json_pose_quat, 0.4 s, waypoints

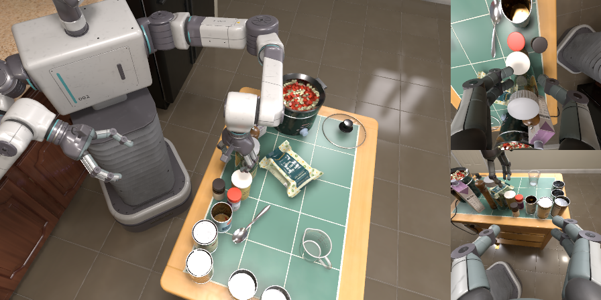R 478 -27 288, 49 66 -57, 80 -61 -2, 86, tips 0 -52 146, 12 51 147, -12 51 147. L 579 269 202, 1 0 -100, -86 -50 -1, 40, tips 0 29 145, 12 -28 147, -12 -28 147. Camera 978 16 999, -47 26 -84, 46 89 1
{"right": {"position": [0.478, -0.027, 0.288], "rotation": [0.213, -0.795, -0.390, -0.413], "gripper": 0.086, "thumb": [0.000, -0.052, 0.146], "index": [0.012, 0.051, 0.147], "middle": [-0.012, 0.051, 0.147]}, "left": {"position": [0.579, 0.269, 0.202], "rotation": [0.001, -0.867, 0.498, -0.004], "gripper": 0.040, "thumb": [0.000, 0.029, 0.145], "index": [0.012, -0.028, 0.147], "middle": [-0.012, -0.028, 0.147]}}

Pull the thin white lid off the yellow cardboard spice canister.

{"right": {"position": [0.479, -0.027, 0.288], "gripper": 0.088, "thumb": [0.000, -0.053, 0.146], "index": [0.012, 0.052, 0.147], "middle": [-0.012, 0.052, 0.147]}, "left": {"position": [0.581, 0.270, 0.199], "rotation": [0.000, -0.869, 0.494, -0.004], "gripper": 0.047, "thumb": [0.000, 0.034, 0.145], "index": [0.012, -0.033, 0.147], "middle": [-0.012, -0.033, 0.147]}}
